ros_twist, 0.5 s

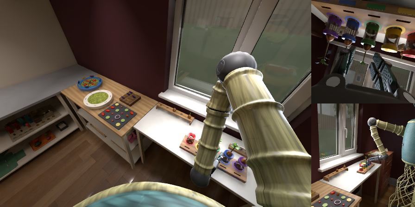R 545 -251 964, 79 -49 -36, 53 85 0, 50. Base. Camera 132 19 1667, 73 17 -67, 23 -97 0

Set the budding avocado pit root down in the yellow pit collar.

twist: {linear: {x: 0.012, y: 0.072, z: 0.040}, angular: {x: 0.32, y: 0.28, z: -1.04}}
gripper: {position: 0.050}
cmd_vel: {linear: {x: 0.000, y: 0.000}, angular: {z: 0.000}}
